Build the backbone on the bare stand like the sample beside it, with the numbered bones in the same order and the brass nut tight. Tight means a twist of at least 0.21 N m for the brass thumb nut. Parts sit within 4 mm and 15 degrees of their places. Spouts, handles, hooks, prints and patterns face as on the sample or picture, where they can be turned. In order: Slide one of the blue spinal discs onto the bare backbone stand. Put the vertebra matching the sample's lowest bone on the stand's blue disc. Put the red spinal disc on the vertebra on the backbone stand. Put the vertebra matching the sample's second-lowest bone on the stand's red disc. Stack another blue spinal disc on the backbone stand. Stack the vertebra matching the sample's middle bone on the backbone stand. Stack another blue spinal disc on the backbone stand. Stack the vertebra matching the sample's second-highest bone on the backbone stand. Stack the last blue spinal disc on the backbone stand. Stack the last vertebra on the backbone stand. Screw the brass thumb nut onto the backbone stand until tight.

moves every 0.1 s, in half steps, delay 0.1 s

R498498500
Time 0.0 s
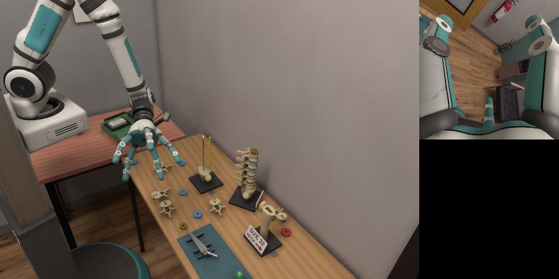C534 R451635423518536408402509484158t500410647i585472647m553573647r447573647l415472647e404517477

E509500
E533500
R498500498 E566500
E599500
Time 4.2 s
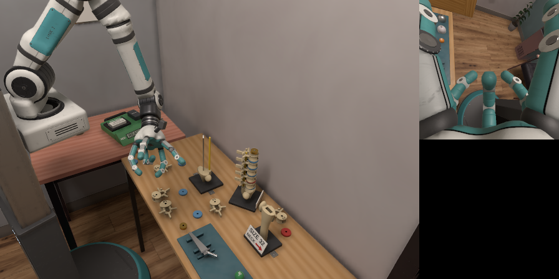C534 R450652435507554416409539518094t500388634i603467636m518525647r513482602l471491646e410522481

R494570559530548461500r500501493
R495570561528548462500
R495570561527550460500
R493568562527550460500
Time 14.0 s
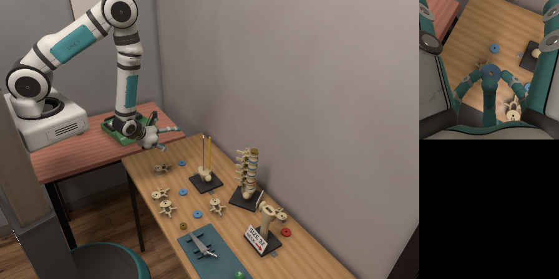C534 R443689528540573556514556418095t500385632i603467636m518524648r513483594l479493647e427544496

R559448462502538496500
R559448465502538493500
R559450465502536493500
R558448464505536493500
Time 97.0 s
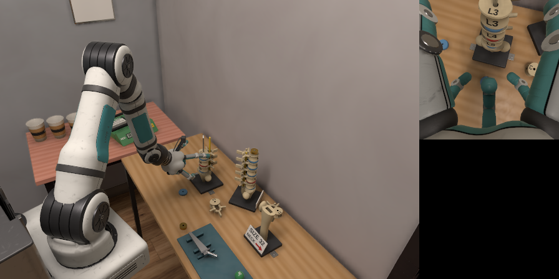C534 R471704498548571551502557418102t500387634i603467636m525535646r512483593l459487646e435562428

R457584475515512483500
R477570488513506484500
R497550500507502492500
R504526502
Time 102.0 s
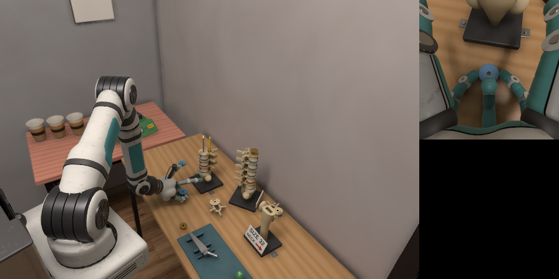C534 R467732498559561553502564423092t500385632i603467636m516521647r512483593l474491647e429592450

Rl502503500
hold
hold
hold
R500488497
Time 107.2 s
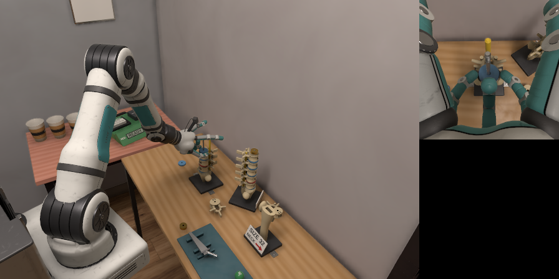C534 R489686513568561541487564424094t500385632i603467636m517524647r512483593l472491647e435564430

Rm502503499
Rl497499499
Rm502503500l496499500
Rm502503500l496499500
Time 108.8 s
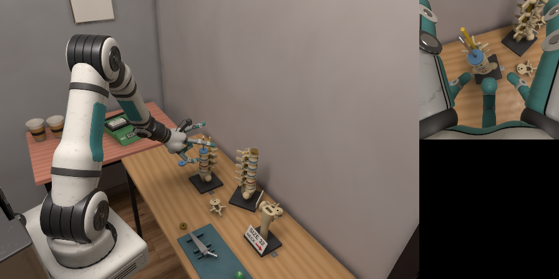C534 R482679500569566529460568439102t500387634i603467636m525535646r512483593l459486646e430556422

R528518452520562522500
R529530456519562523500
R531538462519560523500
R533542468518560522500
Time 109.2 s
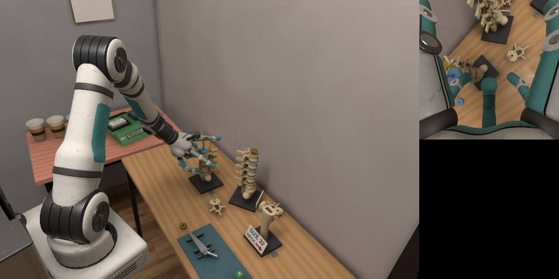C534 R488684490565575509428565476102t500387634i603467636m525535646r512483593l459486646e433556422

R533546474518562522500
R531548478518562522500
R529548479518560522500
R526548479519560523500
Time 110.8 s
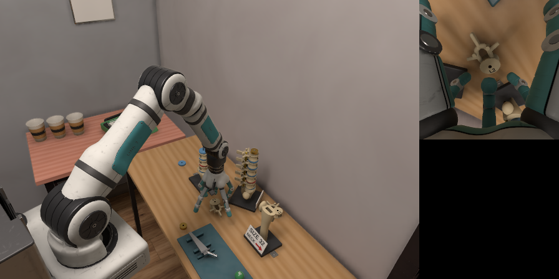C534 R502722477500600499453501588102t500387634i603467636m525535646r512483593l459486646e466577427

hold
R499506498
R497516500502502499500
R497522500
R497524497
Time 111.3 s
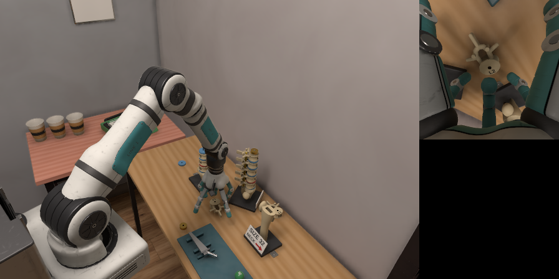C534 R502723477500600499454500589102t500387634i603467636m525535646r512483593l459486646e466578428

R497524497
R499522498
R499516498
R500512497
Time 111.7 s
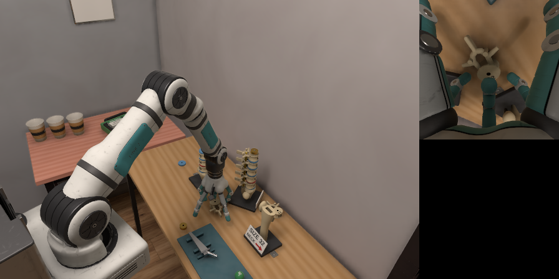C534 R502729477500600500454500589102t500387634i603467636m525535646r512483593l459486646e467582430

hold
hold
hold
Rm495493502l508503502
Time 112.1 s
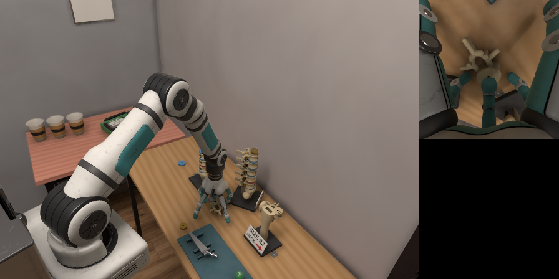C534 R502731477500600500454500589102t500387634i603467636m525535646r512483593l459486646e468583431

hold
hold
Rm495493502l508503502
Rm495493501l508503501
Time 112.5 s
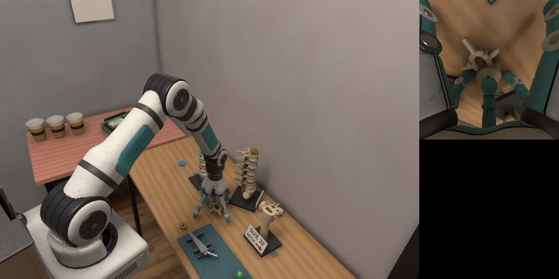C534 R502731477500600500454500589097t500387634i603467636m521529649r512483593l466489648e468583431

Rm495493501l508503501
Rm495493501l508502501
Rm495493501l508502501
Rm495493500l508503500
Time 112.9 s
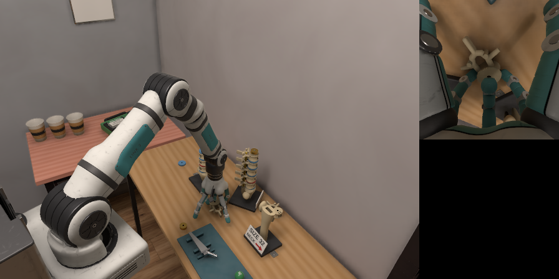C534 R502730477500600500454500589092t500387634i603467636m517523651r512483593l473491651e468583431

Rm494494500l508504500
Rm493494499l507505500
Rm492493498l508507499
Rm492493498l510508498
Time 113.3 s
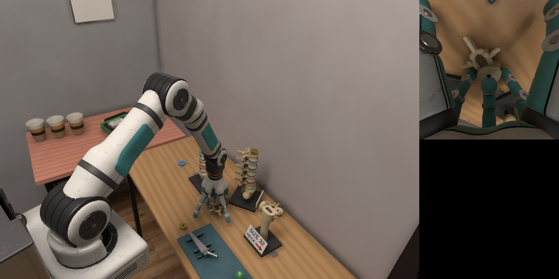C534 R502730477500600500454500589091t500387634i603467636m517522654r512483593l474490654e468583430

R500492497l510508497
R499476498502500499500
R494448502506494495500
R491420508512484490500
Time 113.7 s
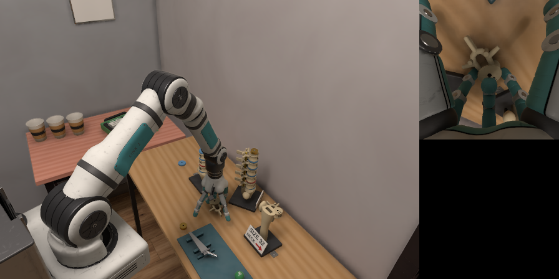C534 R502727477501600501454500589092t500387634i603467636m517522655r512483593l474492654e467581430

R484404515519472482500
R479402522524462476500
R476404527524456476500
R476406527520454477500
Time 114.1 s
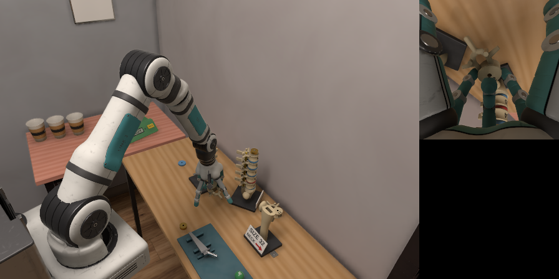C534 R498707482513598517434496575092t500387634i603467636m517522655r512483593l474492654e458566422

R474404528515454477500
R474404528511454478500
R473404527507454479500
R473402527503454482500
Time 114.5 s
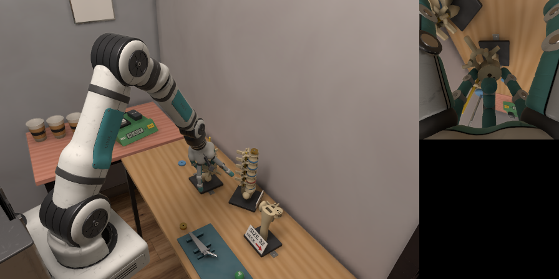C534 R493687489521592533412502548092t500387634i603467636m517522655r512483593l474492654e448553411

R473402530497454484500
R472406535493452485500
R474414547489450486500
R476424560486448488500
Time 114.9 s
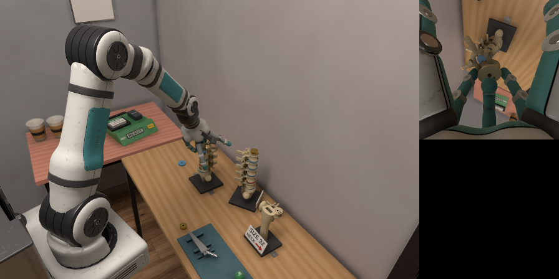C534 R486664498519591537402516510092t500387634i603467636m517522655r512483593l474492654e438546402

R482446576478446492500
R486466585472446494500
R491490584469450497500
R493506577467454501500
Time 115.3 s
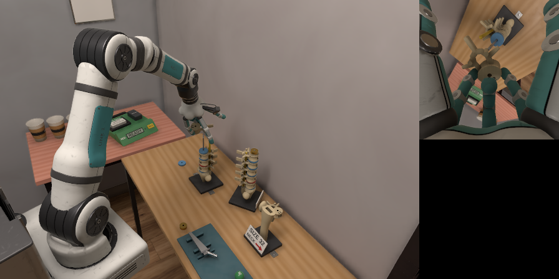C534 R483656513512596527406519472092t500387634i603467636m517522655r512483593l474492654e440550410

R497516567466458502500
R501516553467464504500
R509510524475474504500
R514502499485484504500
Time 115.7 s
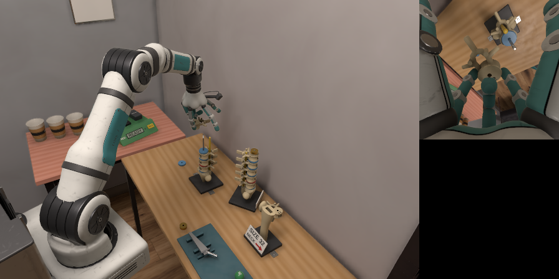C534 R482660526505600504418506443092t500387634i603467636m517522655r512483593l474492654e445567430

hold
hold
R500496497
hold
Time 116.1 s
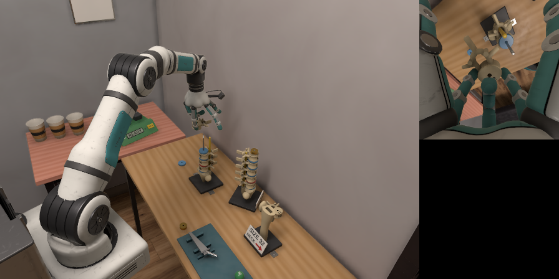C534 R484660525503600500421503439092t500387634i603467636m517522655r512483593l474492654e447571433

hold
hold
R509498482
R518496468
R523494458499500498500
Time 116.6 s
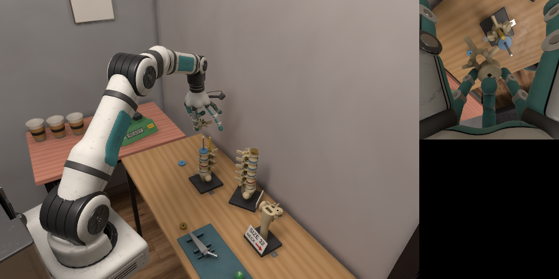C534 R485661524504600500421503439092t500387634i603467636m517522655r512483593l474492654e447570432

R525496457499502498500
R521498462499502498500
R518500468
R511502481499500498500
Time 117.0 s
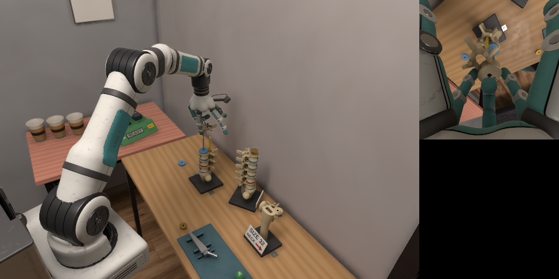C534 R490660516504600499420503440092t500387634i603467636m517522655r512483593l474492654e448566428

R505508491
R501510494
R499512496
R500518497
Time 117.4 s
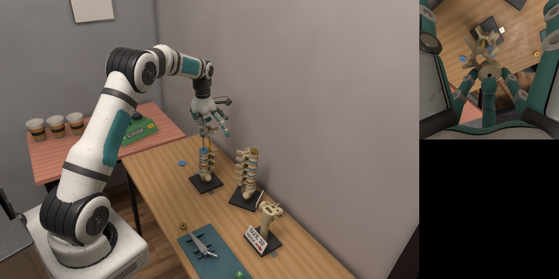C534 R491662514505600499420503440092t500387634i603467636m517522655r512483593l474492654e448565427

R500526497500500497500
R497524497501500489500
R493516498502500478500
R490506498502500468500
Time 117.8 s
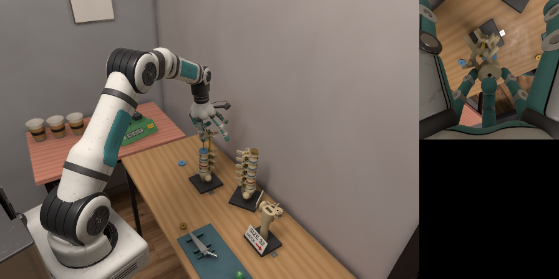C534 R491668514510599499421508440092t500387634i603467636m517522655r512483593l474492654e448566428

R491504495501502463500
R492502496501502460500
R492504496501500460500
R492504496501500463500
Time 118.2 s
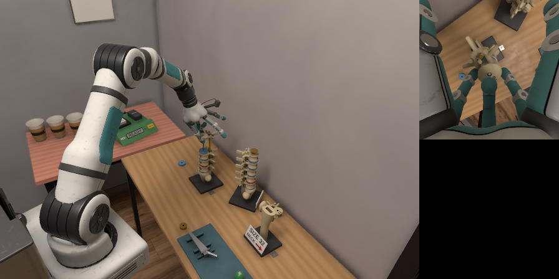C534 R490669514537593500425530441092t500387634i603467636m517522655r512483593l474493654e441563427

R492506496501500463500
R492506496500500462500
R492508496500500462500
R493512498502502465500
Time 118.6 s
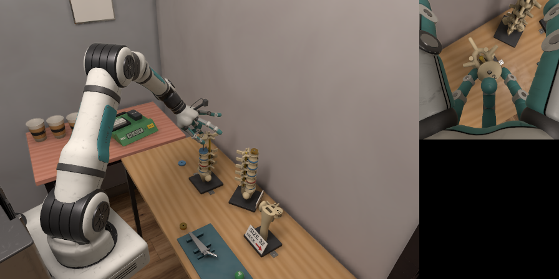C534 R489670514561579500436549441092t500387634i603467636m517522655r512483593l474493654e435564429

R495520497502502470500
R497536497501500482500
R499550498
R500542497
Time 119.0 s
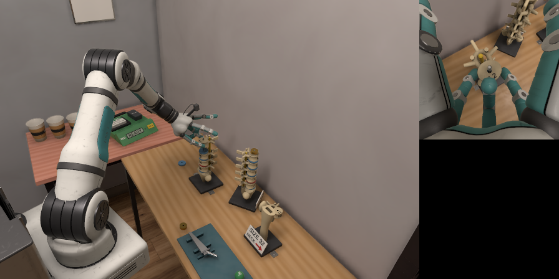C534 R488676514574567500446560441092t500387634i603467636m518522655r512483593l474493654e431568435

R500524497
hold
hold
hold
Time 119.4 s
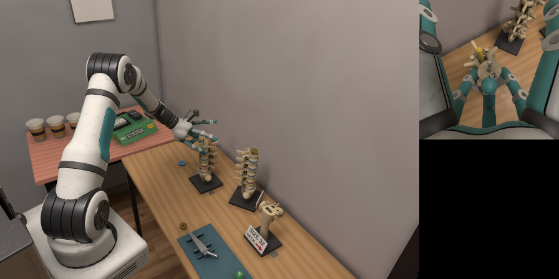C534 R488681514574567501446560441092t500387634i603467636m518522655r512483593l474493654e431572437

Rm504507500l492497500
Rm504508500l492496500
Rl493496500
Rm504507499l492496499
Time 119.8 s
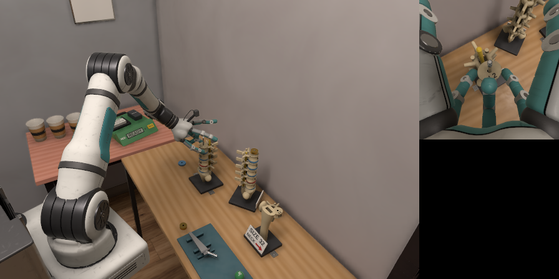C534 R488681514574567501446560441096t500387634i603467636m520527655r512483593l469490654e431572437

Rm505507499l492497499
Rm505507499l492498499
Rm505507498l492498498
Rm505507498l492498498
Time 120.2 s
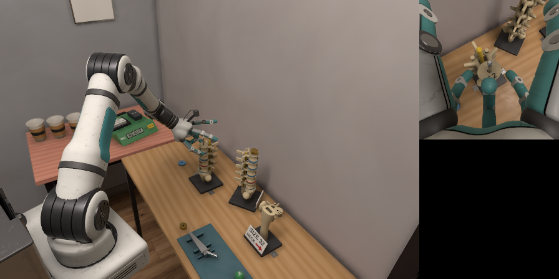C534 R488681514574567501446560441102t500387634i603467636m525535653r512483593l460487653e431572437

Rm505506498l492497498
Rm502503498l496498498
Rm500500498l500500498
Rm499498498l502501498
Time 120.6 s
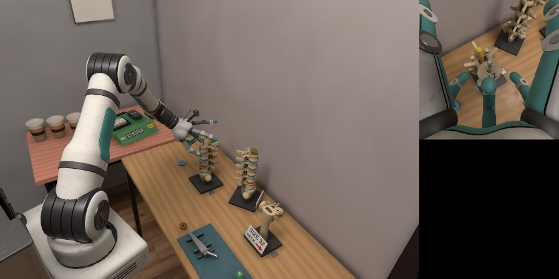C534 R488681514574567501446560441106t500387634i603467636m529540651r512483593l454485650e431572437

R497498497m498497498l503501498
R483496495m498497497l504501497
R466490496m497497497
R443482500500498500500
R427480502501494502500
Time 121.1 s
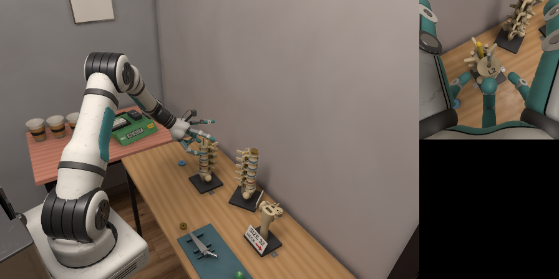C534 R485680514574567501446560441103t500387634i603467636m526536647r512483593l459486647e430571437

R423500513501484504500
R426526526501474507500
R435542537499470506500
R443548541500468503500
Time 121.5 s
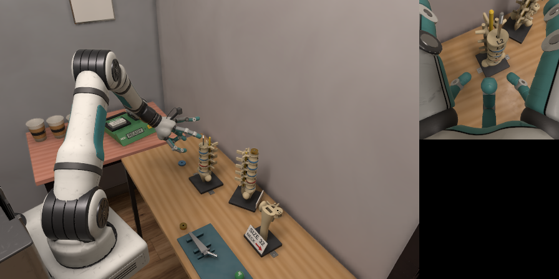C534 R469681518572569509451559436102t500387634i603467636m525535646r512483593l459487647e423569436

R455550544501466502500
R465552546500464500500
R481558546502466499500
R492564547503466497500
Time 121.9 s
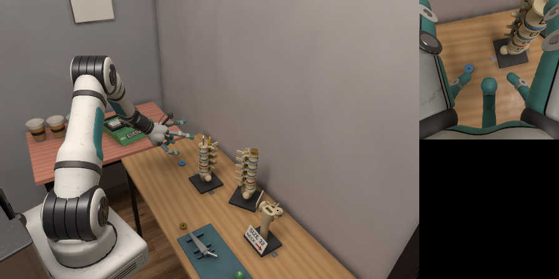C534 R458692528567570526468558425102t500387634i603467636m525535646r512483593l459487647e419575441

R501570546505468496500
R505574547506468495500
R506578546508470491500
R507576543508474488500
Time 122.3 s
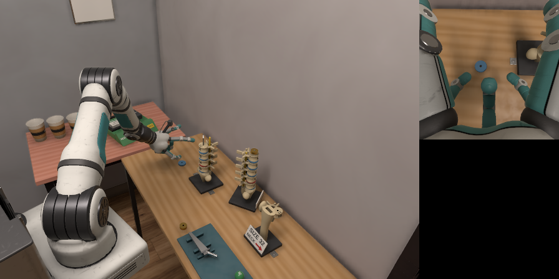C534 R457708539561567542488560421102t500387634i603467636m525535646r512483593l459487647e420587447

R509562531505482491500
R512544518
R511522507
hold
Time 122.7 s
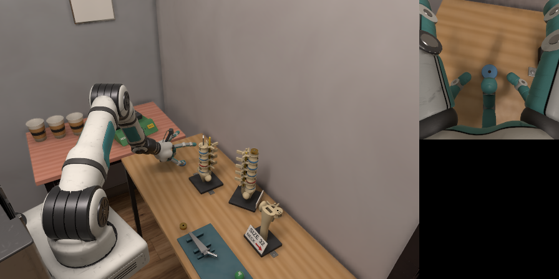C534 R459721547559562552502563422102t500387634i603467636m525535646r512483593l459487647e422601453

hold
hold
hold
Rm494491500l511504500
hold
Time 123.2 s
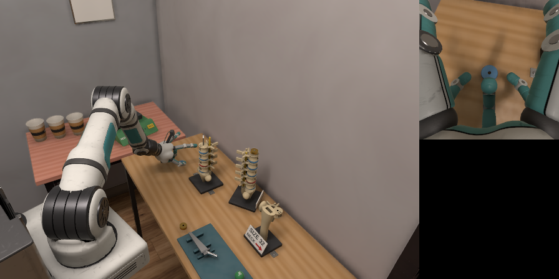C534 R459723547558562552502563423102t500387634i603467636m525535646r512483593l459487647e422602453

Rm494491500l510504500
hold
hold
Rl501500500
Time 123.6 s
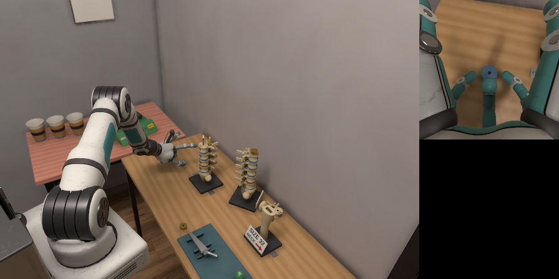C534 R459723547558562552502563423094t500387634i603467636m518525647r512483593l470491647e423602453

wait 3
R504506499t500498498
R507516502502500499500
R508522504
R508520504
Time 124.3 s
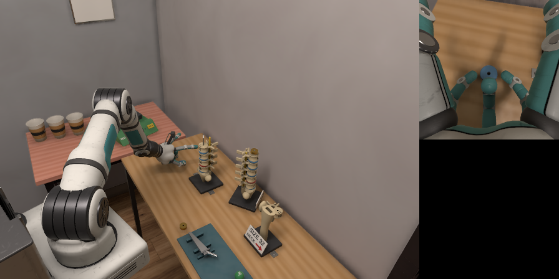C534 R460725548559561553503564423095t500385632i603467636m518525646r512483593l470491647e423604454

R507520502
R504518502
R502516499
R500510497
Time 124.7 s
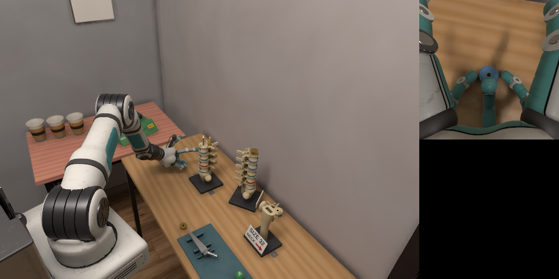C534 R462730549559561553503563423095t500385632i603467636m518525646r512483593l470491647e424609455

R500506497
hold
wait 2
Rm498497500l503501500
hold
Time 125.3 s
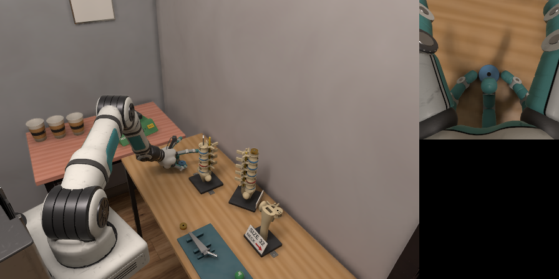C534 R462731549559561553503564423095t500385632i603467636m518524647r512483593l471490647e424610455

hold
Rm498497500
hold
Rm498497500
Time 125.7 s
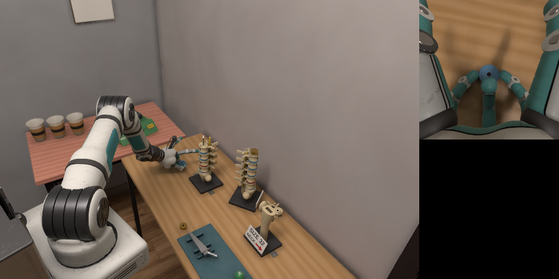C534 R462731549559561553503564423092t500385632i603467636m516522647r512483593l474491647e424610455

hold
Rm498498500l501501500
Rm498498500
hold
